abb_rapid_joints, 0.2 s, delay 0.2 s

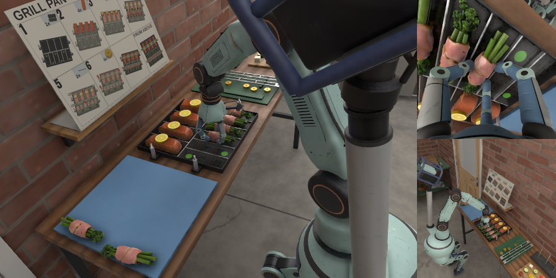R joints 31 11 109 8 49 -120, 371 -222 31, 2 -1 -100, 10 99 -1, 40, tips 0 -34 147, 21 13 147, -22 13 147. Torso joints 147. Base. Camera 24 550 692, 34 -71 -62, -93 -36 -10
MoveAbsJ [30.9,11.3,109.2,8.1,48.5,-119.8], vmax, fine, tool0;
g_MoveTo 39.8;
Set_thumb [0.0,-33.7,147.1];
Set_index [21.1,12.5,146.7];
Set_middle [-22.0,12.9,147.0];
Set_torso [146.6];
Set_base [0.0,0.0,0.0];

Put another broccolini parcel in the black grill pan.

MoveAbsJ [30.9,11.3,109.3,8.1,48.3,-119.8], vmax, fine, tool0;
g_MoveTo 42.8;
Set_thumb [0.0,-35.9,146.3];
Set_index [23.0,14.1,146.4];
Set_middle [-24.1,13.7,146.5];
